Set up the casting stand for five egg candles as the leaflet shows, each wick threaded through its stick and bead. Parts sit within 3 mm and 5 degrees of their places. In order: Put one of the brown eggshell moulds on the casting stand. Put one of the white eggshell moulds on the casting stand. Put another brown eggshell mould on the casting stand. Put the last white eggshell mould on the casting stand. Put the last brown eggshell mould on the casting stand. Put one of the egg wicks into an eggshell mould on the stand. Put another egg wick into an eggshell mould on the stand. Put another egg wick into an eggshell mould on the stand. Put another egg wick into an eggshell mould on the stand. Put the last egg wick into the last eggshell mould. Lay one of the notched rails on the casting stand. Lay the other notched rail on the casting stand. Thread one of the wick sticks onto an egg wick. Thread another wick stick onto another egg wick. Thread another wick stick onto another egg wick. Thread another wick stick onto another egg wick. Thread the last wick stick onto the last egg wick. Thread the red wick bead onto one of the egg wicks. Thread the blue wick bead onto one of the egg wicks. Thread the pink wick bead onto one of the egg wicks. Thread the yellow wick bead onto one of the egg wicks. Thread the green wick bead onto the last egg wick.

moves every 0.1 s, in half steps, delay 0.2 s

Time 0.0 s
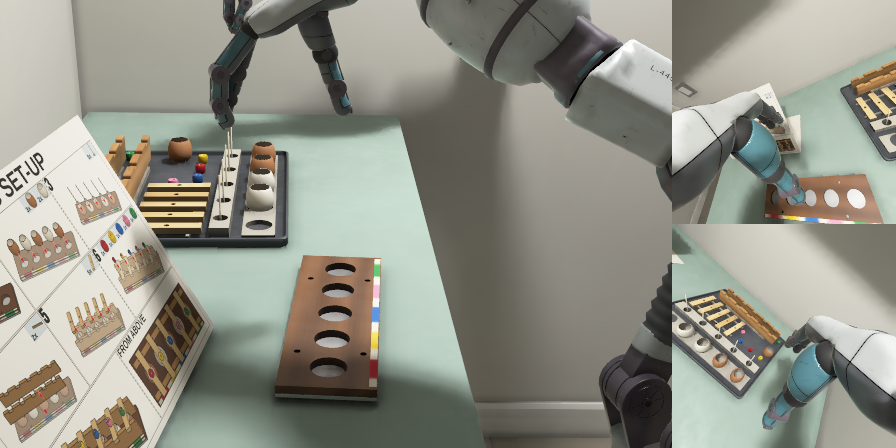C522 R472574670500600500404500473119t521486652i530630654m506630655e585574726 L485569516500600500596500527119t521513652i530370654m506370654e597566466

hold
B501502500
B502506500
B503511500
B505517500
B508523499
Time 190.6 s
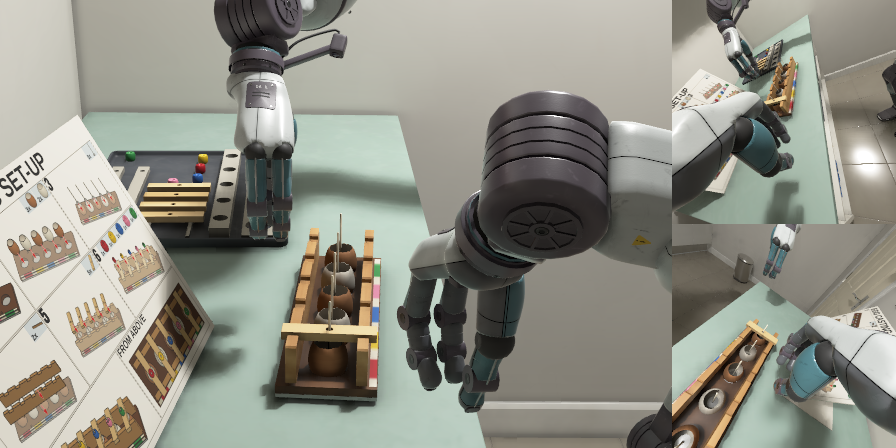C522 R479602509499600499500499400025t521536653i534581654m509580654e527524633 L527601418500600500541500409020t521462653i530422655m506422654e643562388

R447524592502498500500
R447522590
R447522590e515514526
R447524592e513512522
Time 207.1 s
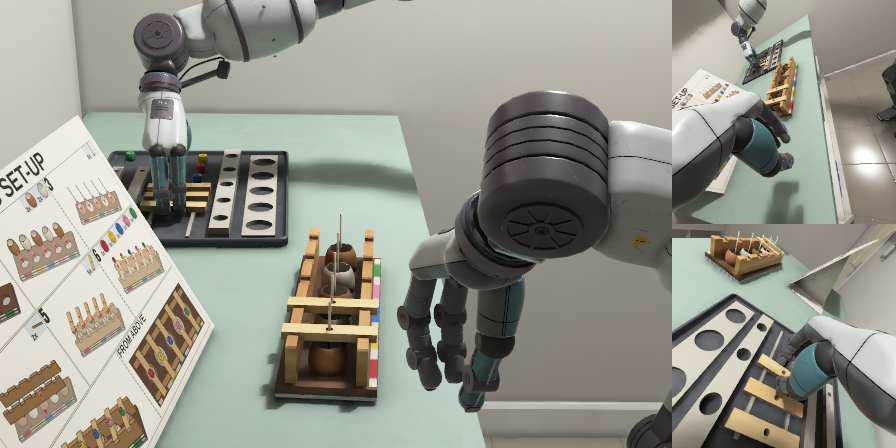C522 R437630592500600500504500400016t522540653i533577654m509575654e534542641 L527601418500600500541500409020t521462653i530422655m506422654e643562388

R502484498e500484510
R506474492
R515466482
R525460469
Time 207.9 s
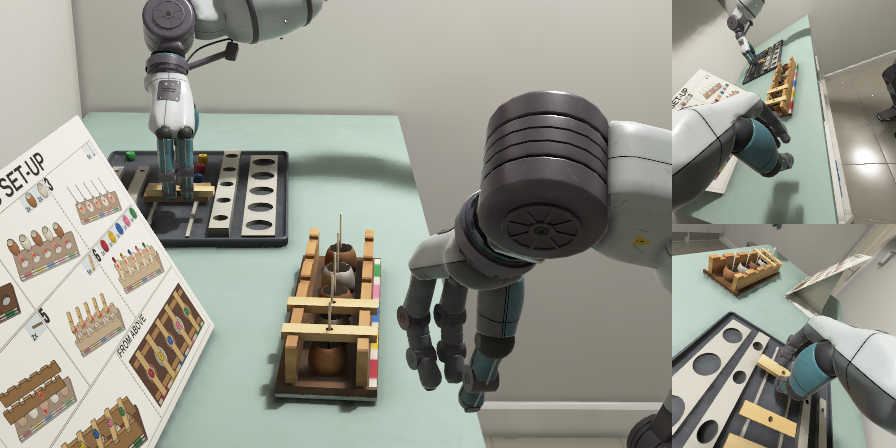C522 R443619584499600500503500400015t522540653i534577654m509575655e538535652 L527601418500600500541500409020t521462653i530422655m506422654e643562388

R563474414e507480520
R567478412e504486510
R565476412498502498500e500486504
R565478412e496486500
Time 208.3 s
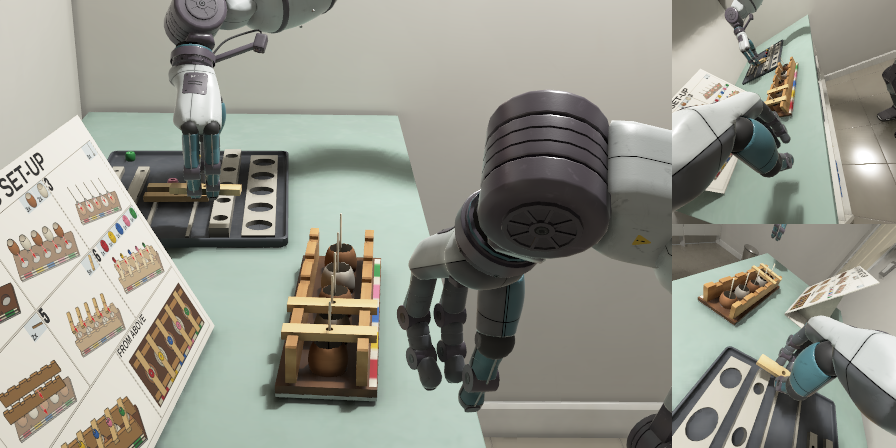C522 R457613566499600500502500400015t522540653i534577654m509575655e539530656 L527601418500600500541500409020t521462653i530422655m506422654e643562388

R565480412e492488494
R565476412498502500500e490486490
R565474410e488484484
R565478412e487486478
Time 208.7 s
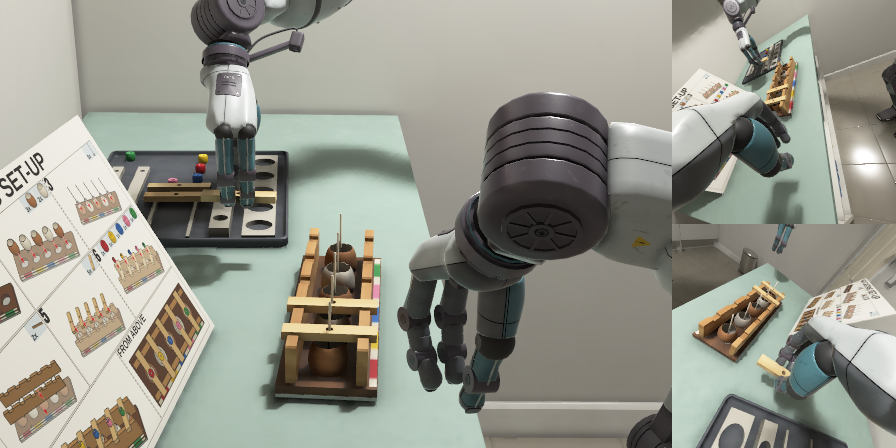C522 R471609546500600499501499400015t522540653i534577654m509575655e538526655 L527601418500600500541500409020t521462653i530422655m506422654e643562388

R567480414e483486473
R565476412498502500500e481484469
R563480414e479486465
R558484420498502500500e479488461
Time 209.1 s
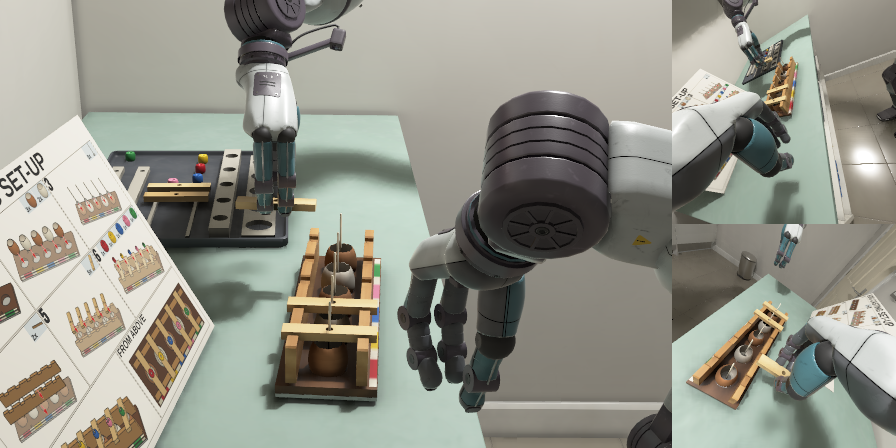C522 R485603527499600499500499400015t522540653i534577654m509575655e534522649 L527601418500600500541500409020t521462653i530422655m506422654e643562388

R552494430e483492461
R542500443e485498466
R531506457498500500500e489502472
R523518473
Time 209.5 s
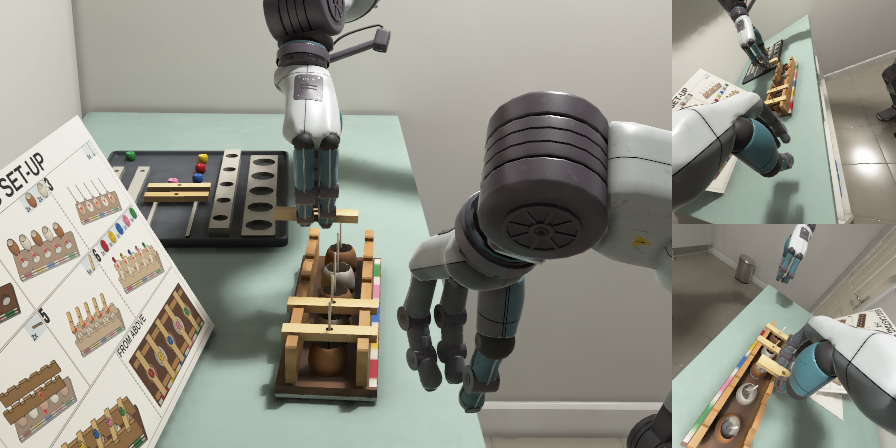C522 R497601510499600498498498400015t522540653i534577654m509575655e530520641 L527601418500600500541500409020t521462653i530422655m506422654e643562388

R512516484
R504516494
R500512498
R500506500
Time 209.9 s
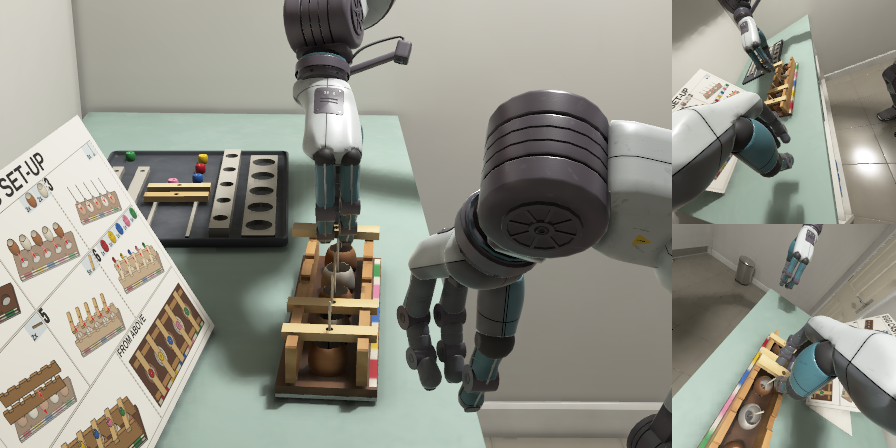C522 R502604505500600498498498400015t522540653i534577654m509575655e529522638 L527601418500600500541500409020t521462653i530422655m506422654e643562388

R500506500
R500506500
hold
hold
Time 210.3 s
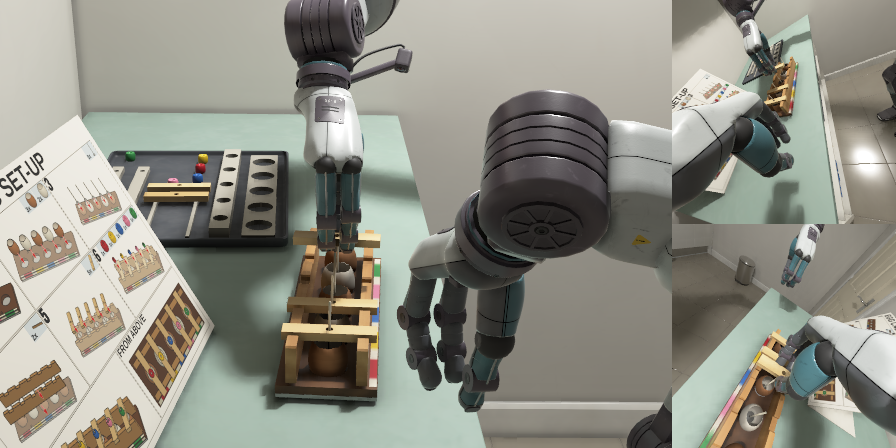C522 R502606505500600498498498400015t522540653i534577654m509575655e529523637 L527601418500600500541500409020t521462653i530422655m506422654e643562388

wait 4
R500504502
R498508502498498500500
R498514500498496500500
R498520500
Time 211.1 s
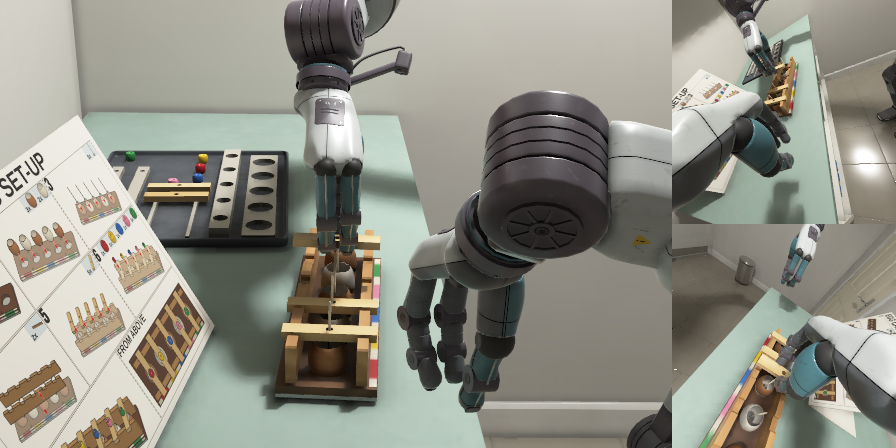C522 R501607505500600497499497400015t522540653i534577654m509575655e529524638 L527601418500600500541500409020t521462653i530422655m506422654e643562388

R498526500
R500528500500500502500
R502532498e498510494
R502532498e498510494
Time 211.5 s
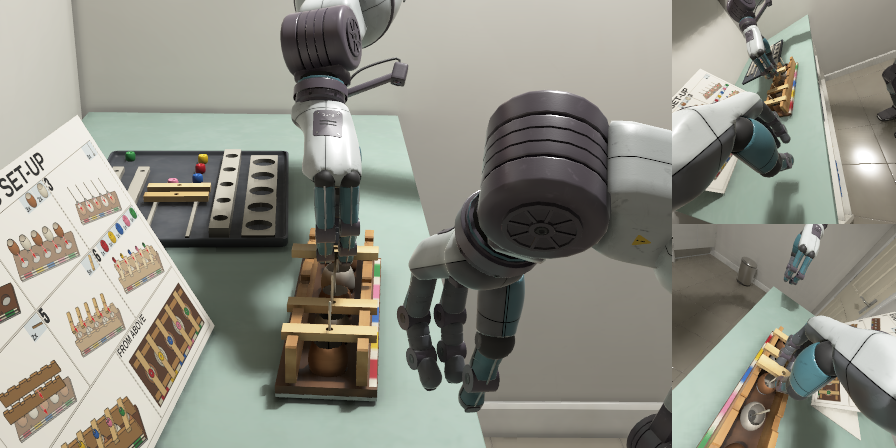C522 R501611505500600497500497400015t522540653i534577654m509575655e529527637 L527601418500600500541500409020t521462653i530422655m506422654e643562388

R500530500e500514494
R500524500e502512496
R500516500e502508496
R502510500e500504498
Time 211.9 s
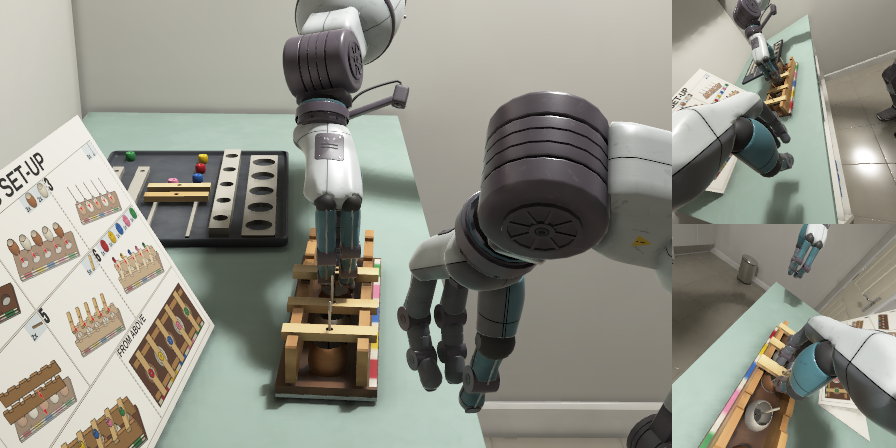C522 R501618505499600497500497400015t522540653i534577654m509575655e529529636 L527601418500600500541500409020t521462653i530422655m506422654e643562388

hold
hold
hold
hold
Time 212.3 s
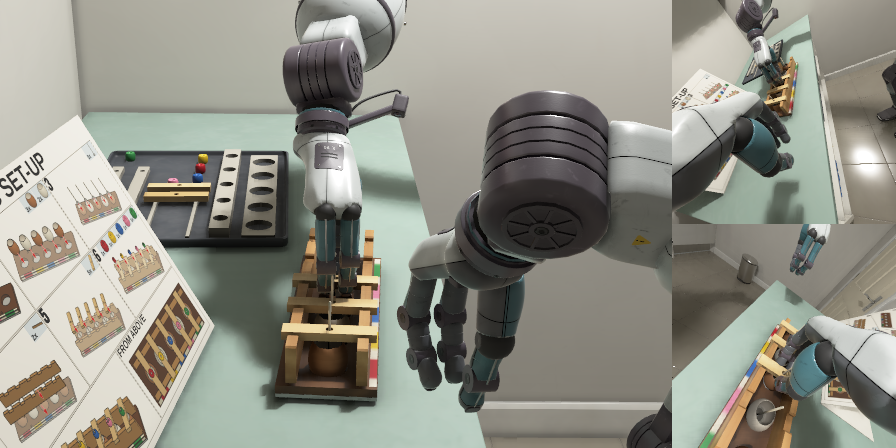C522 R501619505499600497500497400015t522540653i534576654m509575655e529530635 L527601418500600500541500409020t521462653i530422655m506422654e643562388

Rt500508498m500497499
R500502500500498500500t500503500i500499500m500499500
Rt500499500i500501500m500501500
hold
Rt500499500i500501500m500501500
Rt500499500i500501500m500501500
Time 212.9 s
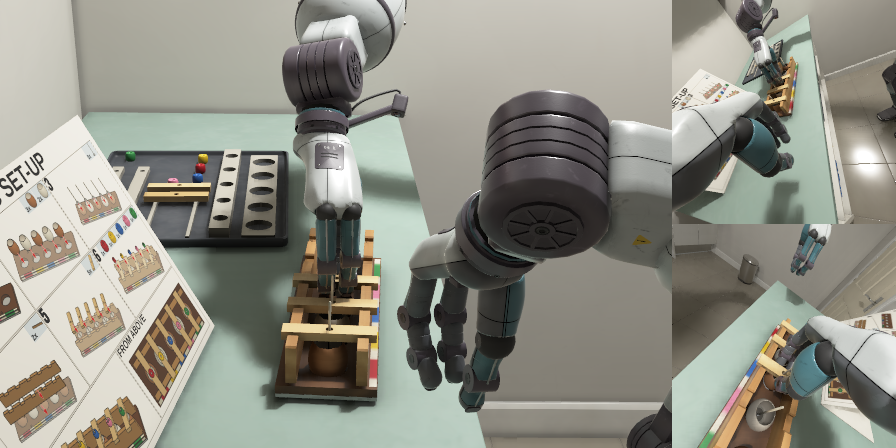C522 R501619505499600497501497400018t522538653i534578655m509576655e529530635 L527601418500600500541500409020t521462653i530422655m506422654e643562388

Rt500497500i500503500m500503500
R500498500
R500492500t500499500i500501500m500503500
R500482500500502500500
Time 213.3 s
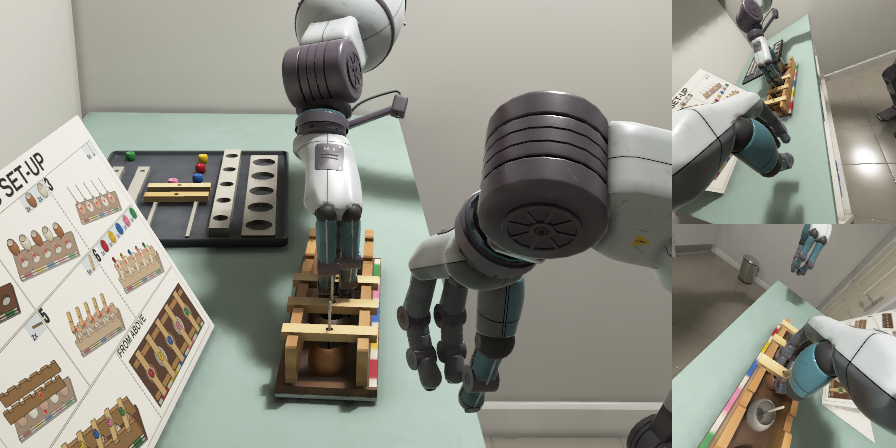C522 R501620505499600497501497400023t521536653i534580655m509579655e529530635 L527601418500600500541500409020t521462653i530422655m506422654e643562388

R498468500
R498454502
R492446510t500499500
R481444519e503470520
